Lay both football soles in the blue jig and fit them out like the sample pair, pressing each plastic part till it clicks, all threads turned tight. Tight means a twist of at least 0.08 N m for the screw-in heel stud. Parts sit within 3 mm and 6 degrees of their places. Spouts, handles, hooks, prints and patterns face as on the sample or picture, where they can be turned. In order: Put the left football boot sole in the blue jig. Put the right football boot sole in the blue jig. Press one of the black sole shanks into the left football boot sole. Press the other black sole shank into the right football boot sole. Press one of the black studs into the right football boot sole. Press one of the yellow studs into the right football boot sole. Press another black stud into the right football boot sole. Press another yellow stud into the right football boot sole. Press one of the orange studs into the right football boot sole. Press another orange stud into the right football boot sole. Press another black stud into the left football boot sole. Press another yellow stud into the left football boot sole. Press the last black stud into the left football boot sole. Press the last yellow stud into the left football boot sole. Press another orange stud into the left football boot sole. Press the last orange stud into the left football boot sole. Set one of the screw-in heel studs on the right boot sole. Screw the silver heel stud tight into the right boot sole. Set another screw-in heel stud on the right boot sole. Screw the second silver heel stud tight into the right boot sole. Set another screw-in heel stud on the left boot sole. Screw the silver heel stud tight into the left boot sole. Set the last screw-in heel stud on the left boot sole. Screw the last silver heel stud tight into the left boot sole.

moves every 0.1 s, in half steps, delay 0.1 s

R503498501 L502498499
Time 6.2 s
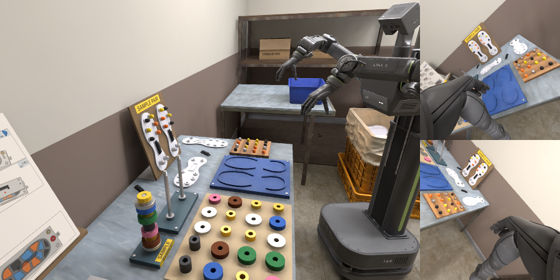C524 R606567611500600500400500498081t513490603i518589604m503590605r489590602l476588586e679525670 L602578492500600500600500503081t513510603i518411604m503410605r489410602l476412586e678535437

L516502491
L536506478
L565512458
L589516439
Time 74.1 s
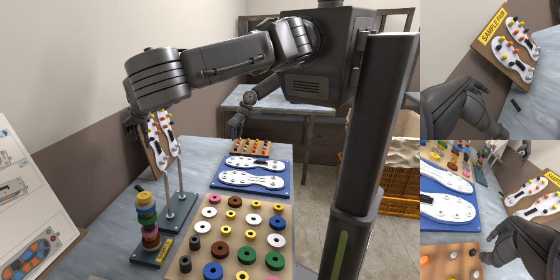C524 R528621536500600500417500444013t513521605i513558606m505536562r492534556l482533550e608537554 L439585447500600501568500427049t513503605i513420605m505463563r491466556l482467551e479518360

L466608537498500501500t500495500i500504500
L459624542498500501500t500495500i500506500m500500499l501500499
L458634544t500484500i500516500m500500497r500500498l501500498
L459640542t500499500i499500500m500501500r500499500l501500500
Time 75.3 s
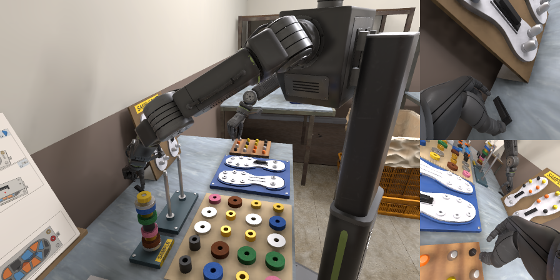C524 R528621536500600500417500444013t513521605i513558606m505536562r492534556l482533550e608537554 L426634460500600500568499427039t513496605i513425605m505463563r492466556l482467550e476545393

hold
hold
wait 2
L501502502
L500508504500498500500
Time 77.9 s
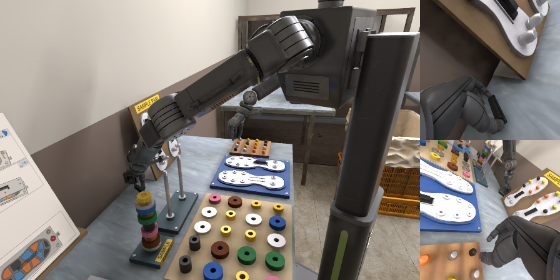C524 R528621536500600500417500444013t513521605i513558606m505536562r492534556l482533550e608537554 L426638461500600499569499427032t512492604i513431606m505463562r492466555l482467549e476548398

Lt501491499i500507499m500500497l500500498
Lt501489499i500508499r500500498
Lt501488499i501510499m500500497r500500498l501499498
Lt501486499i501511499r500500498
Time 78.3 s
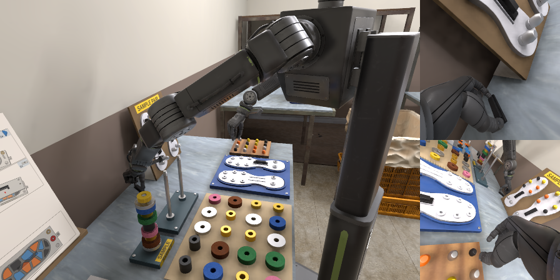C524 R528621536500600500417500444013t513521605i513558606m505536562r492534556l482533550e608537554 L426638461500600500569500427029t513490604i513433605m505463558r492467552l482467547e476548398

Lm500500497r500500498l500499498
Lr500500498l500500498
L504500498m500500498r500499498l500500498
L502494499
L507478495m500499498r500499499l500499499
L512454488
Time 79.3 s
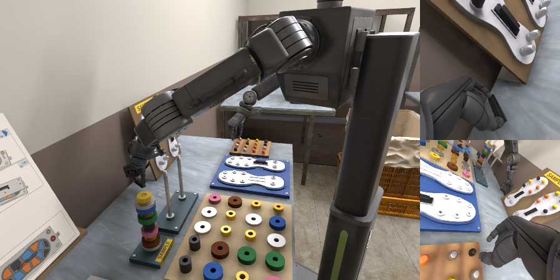C524 R528621536500600500417500444013t513521605i513558606m505536562r492534556l482533550e608537554 L429629459500600499569500427029t513488605i513432605m505462553r492465548l482465543e475543387

L628392503500512500500
L642414514500536500500
L645436522500560500500e501464467
L641456523501578497500e495464483
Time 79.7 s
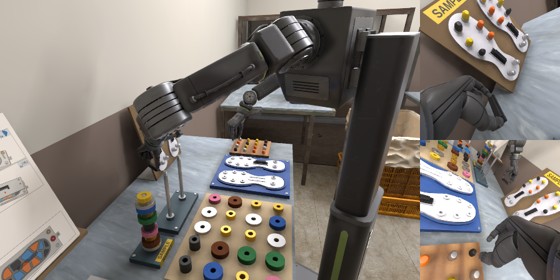C524 R528621536500600500417500444013t513521605i513558606m505536562r492534556l482533550e608537554 L444613458499600500567500425029t513488605i513432605m505462553r492465547l482465543e476536374

L635472519501588497500
L630484517501592497500
L626494513499594498500
L622504510499594498500
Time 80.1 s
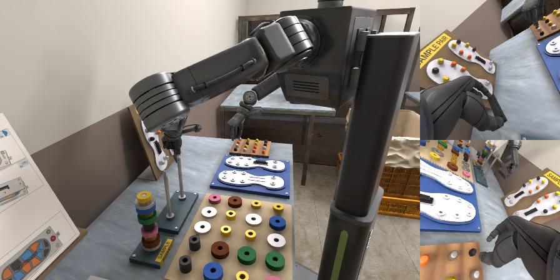C524 R528621536500600500417500444013t513521605i513558606m505536562r492534556l482533550e608537554 L468605462499600500525500403029t513488605i513432605m505462553r492465547l482465543e476531371

L619512507501596497500
L613518505501596497500
L611524504501596497500
L611526504502594499500
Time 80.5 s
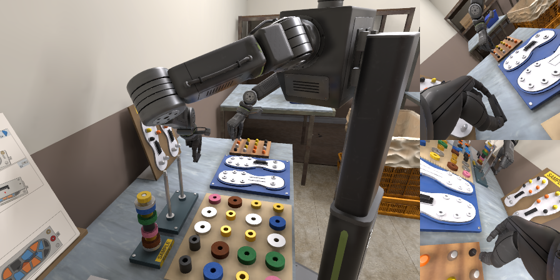C524 R528621536500600500417500444013t513521605i513558606m505536562r492534556l482533550e608537554 L487607464499600499474499403029t513488605i513432605m505462553r492465547l482465543e473529376

L611526504502594499500
L613526503500594500500e490526581
L612528501499596498500e492528591
L615528502499596498500
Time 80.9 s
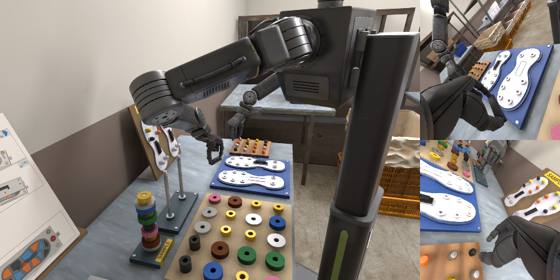C524 R528621536500600500417500444013t513521605i513558606m505536562r492534556l482533550e608537554 L504611464499600500430499429029t513488605i513432605m505462553r492465547l482465543e471533386

L616528501499594498500
L618530501500594500500
L620536500500592500500
L618546501500590500500
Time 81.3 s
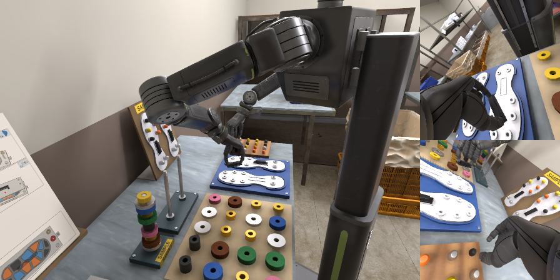C524 R528621536500600500417500444013t513521605i513558606m505536562r492534556l482533550e608537554 L522616465499600500403499474028t513488605i513432605m505462553r492465547l482465543e472538402

L603552501499578498500e544548616
L577558501499560498500
L548552499500538500500
L525538498
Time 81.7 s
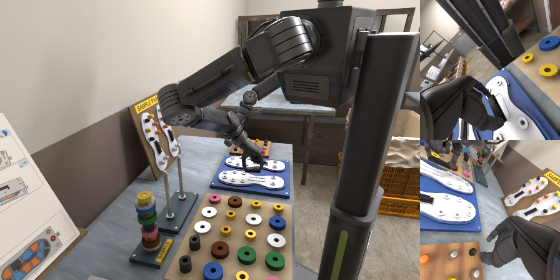C524 R528621537500600500417500444013t513521605i513558606m505536562r492534556l482533550e608537554 L538623465500600500401500515028t513488605i513432605m505462553r492465547l482465543e478546420

L512522497
hold
L501504497
hold
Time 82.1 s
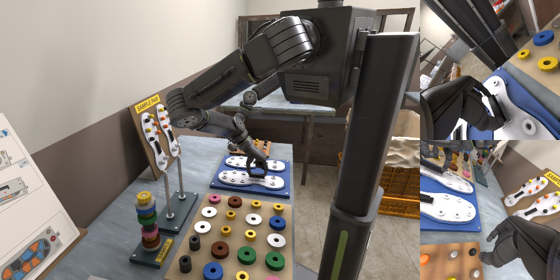C524 R528621537500600500417500444013t513521605i513558606m505536562r492534556l482533550e608537554 L542629465500600500404500527028t513488605i513432605m505462553r492465547l482465543e481549424

hold
hold
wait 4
L500500496500504500500t501485497i501515498r499499499
L501500493500506500500t501484497
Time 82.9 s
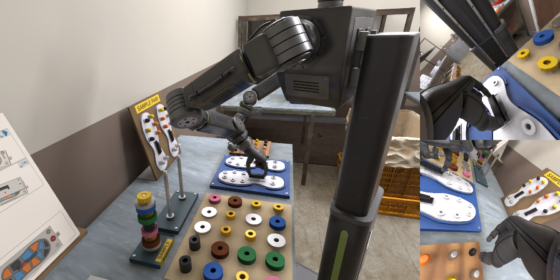C524 R528621537500600500417500444013t513521605i513558606m505536562r492534556l482533550e608537554 L542630465499600500404500527028t513488605i513432605m505462553r492465547l482465543e481550424

L501502493500506500500
L500506496
L500508496
L501510497
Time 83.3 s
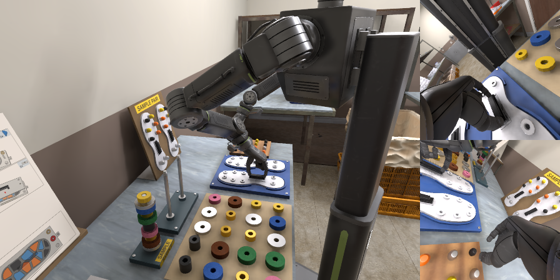C524 R528621537500600500417500444013t513521605i513558606m505536562r492534556l482533550e608537554 L542630465500600500404500529028t513488605i513432606m505462553r491464547l482465542e481550424

L501512497
L501514497
L501514497
L499516498
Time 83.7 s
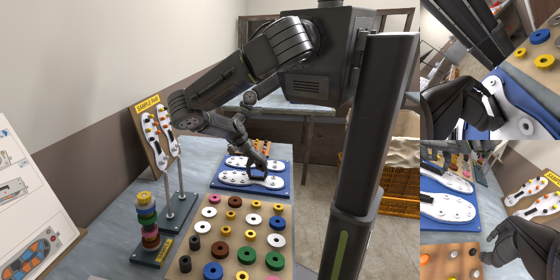C524 R528621537500600500417500444013t513521605i513558606m505536562r492534556l482533550e608537554 L542632464500600500404500530028t513488605i513432606m505462553r491464547l482465542e482551424

L499518498
L499520498
L499520498
hold
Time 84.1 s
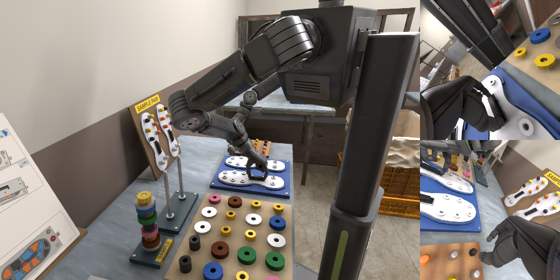C524 R528621536500600500417500444013t513521605i513558606m505536562r492534556l482533550e608537554 L542632464500600500404500530029t513489604i513432605m505462553r491464547l482465542e482551424

hold
L499512498i501515498
L499506498t500489499i501510499m500501502r500500501l500500501
L499502498t500499500i500501500m500502506r500502505l501502505
L499498498t500506500i500495500m500501506r500501505
L499496498t499507500i499494500m500500505r500502507l501502505
L499492498t499508500i499493500m500500505l500501503
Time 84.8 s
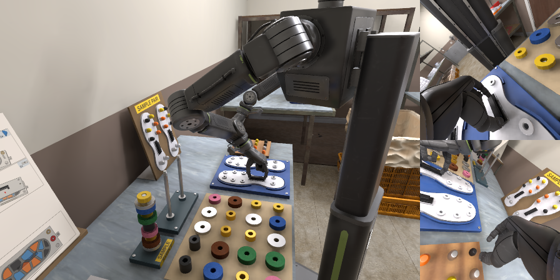C524 R528621537500600500417500444013t513521605i513558606m505536562r492534556l482533550e608537554 L542632465500600500404500530028t513489604i513432605m505464558r491465551l482466546e482551424

L501484497i500494500
L500474496t500501500i500499500l500500501
L497456493500496500500l500500501
L490436487500490500500i500502500e469460479
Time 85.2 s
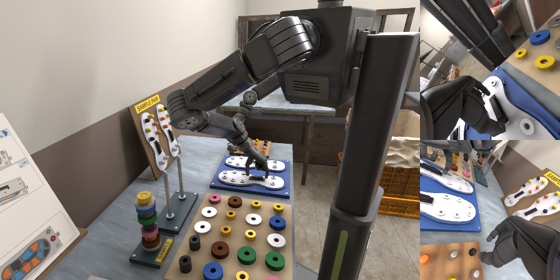C524 R528621537500600500417500444013t513521605i513558606m505536562r492534556l482533550e608537554 L542630464499600500404499530039t512496604i512425605m505464563r491467555l482467549e481550424

L472414471500470500500
L450402450500448500500
L429406428501430497500
L417418414501422497500
